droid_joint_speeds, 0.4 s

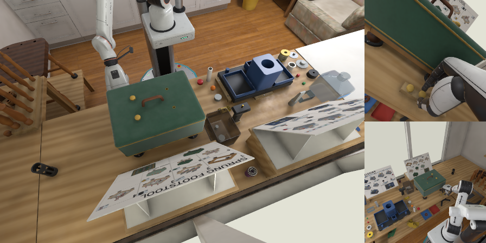R joints 51 27 120 77 38 -137, 511 -329 40, 12 0 -99, 99 0 12, 7, tips 21 46 176, 22 86 178, 9 63 95, -14 58 84, -30 58 76. Torso joints 515. Base. Camera 1123 -218 798, -44 13 -89, 33 94 -2

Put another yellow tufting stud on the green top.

[0.02, -0.12, 0.03, -0.16, 0.02, 0.16, 1.00, 0.000, 0.000, 0.000, 0.000, 0.000, 0.000, 0.000, 0.003, -0.008, -0.002, 0.003, -0.005, -0.001, 0.002, -0.007, 0.000, 0.000, 0.000, 0.000]
